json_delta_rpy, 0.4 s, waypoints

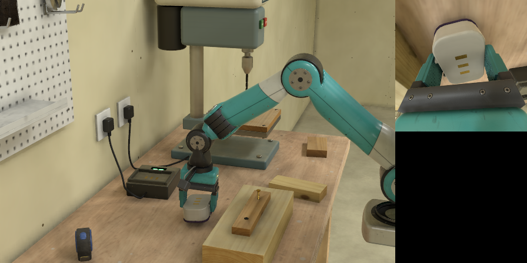R 747 -63 50, 4 0 -100, 99 10 4, 73. Camera 267 1291 741, 32 -89 -32, -94 -33 0

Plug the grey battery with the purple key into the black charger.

{"arm": {"position": {"x": -0.8, "y": -0.5, "z": -14.4}, "rotation": {"roll": 0.9, "pitch": -6.7, "yaw": -0.4}, "grip": 0.67}}
